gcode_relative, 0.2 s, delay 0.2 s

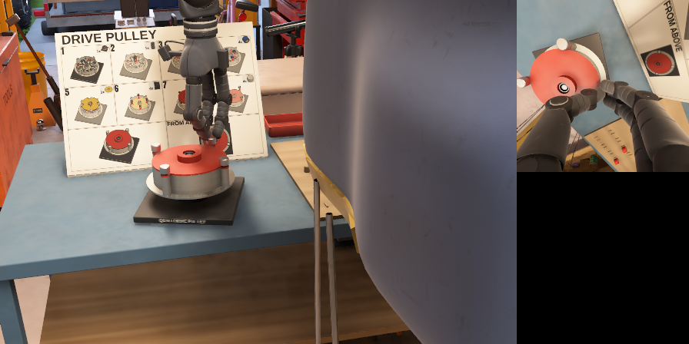R 652 181 121, 0 -1 -100, 76 -65 0, 0, tips 0 -7 175, 15 4 176, -15 11 178. Camera -428 410 534, 87 -26 -42, -30 -95 -2

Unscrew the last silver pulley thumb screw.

G91 G1 X-2.2 Y0.2 Z0.1 A0.0 B0.0 C17.8 S0.0
